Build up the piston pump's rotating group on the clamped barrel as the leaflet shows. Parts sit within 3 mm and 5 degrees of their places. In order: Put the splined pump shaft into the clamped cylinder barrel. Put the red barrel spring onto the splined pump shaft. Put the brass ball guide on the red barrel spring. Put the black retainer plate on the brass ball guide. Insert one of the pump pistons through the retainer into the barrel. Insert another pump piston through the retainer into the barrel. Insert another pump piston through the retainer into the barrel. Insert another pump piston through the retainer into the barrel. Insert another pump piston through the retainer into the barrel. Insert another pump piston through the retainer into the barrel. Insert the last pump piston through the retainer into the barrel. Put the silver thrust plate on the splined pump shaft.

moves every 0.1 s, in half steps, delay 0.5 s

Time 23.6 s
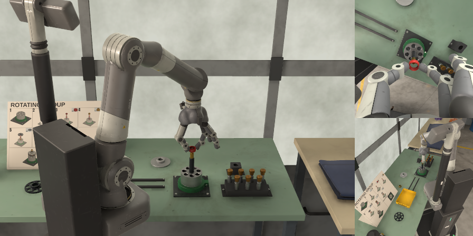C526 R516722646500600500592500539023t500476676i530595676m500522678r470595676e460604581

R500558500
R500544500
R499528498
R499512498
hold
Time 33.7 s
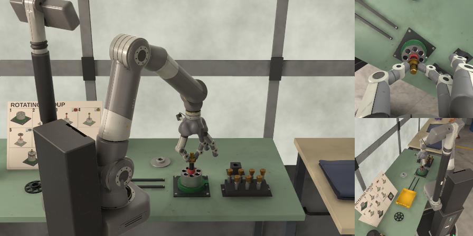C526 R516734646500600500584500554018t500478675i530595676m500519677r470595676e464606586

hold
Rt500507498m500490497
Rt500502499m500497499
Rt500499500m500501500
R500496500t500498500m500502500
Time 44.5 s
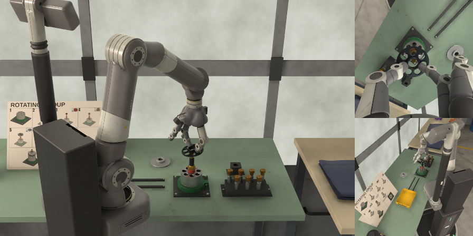C526 R517721647500600500436500577025t500473675i530606672m500521678r470595676e462604581

R500542500
R499542498
R499542498
R500534500
R500522500
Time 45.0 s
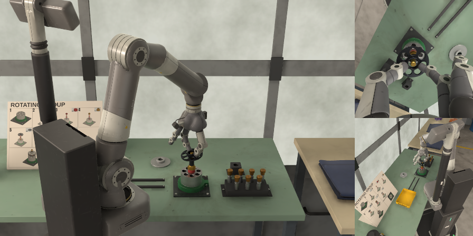C526 R517728647500600500439500579025t500473675i530606672m500521678r470595676e464605583

R500510500
hold
hold
hold
Rt500509497i500501499m500483493
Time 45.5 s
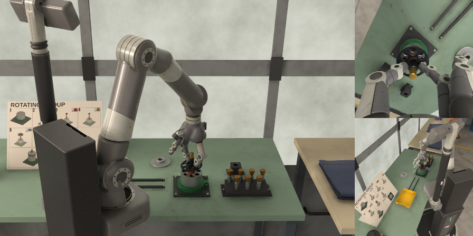C526 R516739647500600500439500579025t500473675i530606672m500521678r470595676e469607588

R500504500t500501500i500501500m500499500
R500502500t500498500m500501500
R499496498t500498500i500502499m500503500
R499486498t500497500m500503500
R500474500i500499501
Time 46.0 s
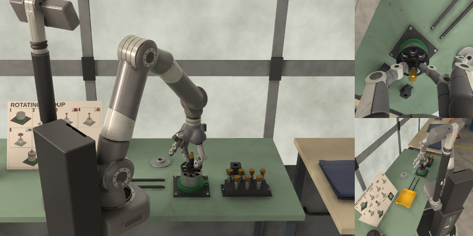C526 R517740647500600500439500579025t500473675i530606672m500521678r470595676e470607588

R507460503t500499500i500503498m500504500r500505497
R517456508t500503500i500510493m500502500r500515492
R539468518498502501500i500512491r500517491
R563486530498504501500t500502501i500509494r500521487
R581498540500504500500i500505496r500515489
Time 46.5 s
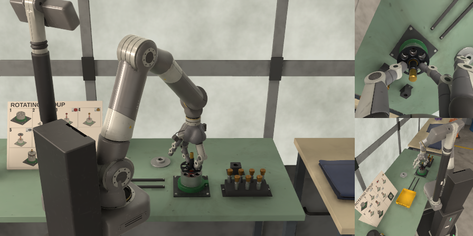C526 R516740647500600500439500579031t500470675i530606671m500524678r470595676e469607587

R589500542500506500500i500505496r500511491
R593502537500506500500i500508493
R598504529502506499500i500507494r500505496
R599508516502506499500
R600510502i500505496
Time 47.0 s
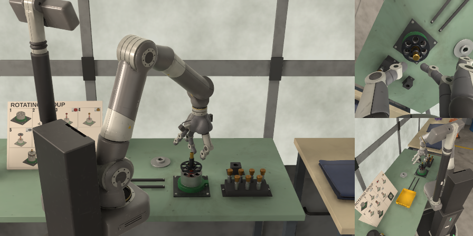C526 R525731651500600500440500580032t500471675i530615666m500527678r470613666e471608588

R599512489501504497500i500503497
R596516476502506499500
R593518464502506499500
R590518459501506497500
R582516461501504497500
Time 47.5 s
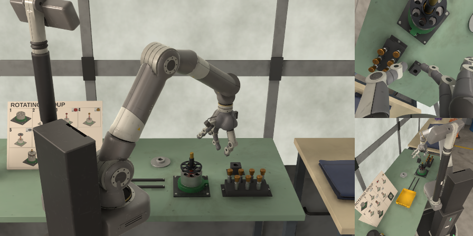C526 R551732660499600500445500583032t500471676i530622660m500527678r470623658e488617598

R571514466500504500500
R550510474
R530508484
R512502493501502497500
R503500498
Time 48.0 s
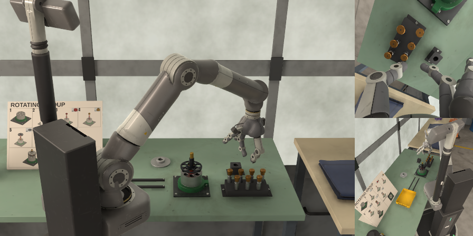C526 R577736652500600500449500586032t500471676i530625657m500527678r470625657e503627600

hold
hold
hold
R500506500
R501516502
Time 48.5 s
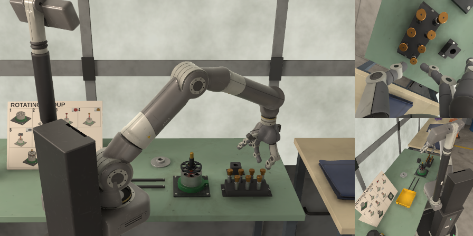C526 R589739646499600500451500587032t500471676i530625657m500527678r470625657e510633599

R501530502
R500536500
R500530500
R500520500
R498510501
hold
